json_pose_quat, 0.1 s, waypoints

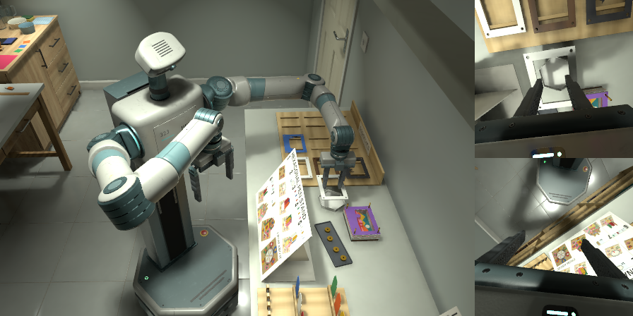R 359 -45 336, 0 0 -100, 0 100 0, 128. L 526 439 96, 0 -1 -100, 70 71 -1, 51. Base. Camera 1036 -586 1227, -54 52 -67, 71 71 -3
{"right": {"position": [0.359, -0.045, 0.336], "rotation": [0.001, 0.000, -1.000, 0.001], "gripper": 0.128}, "left": {"position": [0.526, 0.439, 0.096], "rotation": [0.001, -0.381, -0.925, 0.003], "gripper": 0.051}, "base": [0.000, 0.000, 0.000]}

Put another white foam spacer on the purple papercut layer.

{"right": {"rotation": [0.001, 0.000, -1.000, 0.000]}, "left": {"position": [0.615, 0.417, 0.099], "rotation": [0.000, -0.381, -0.925, -0.001], "gripper": 0.054}}
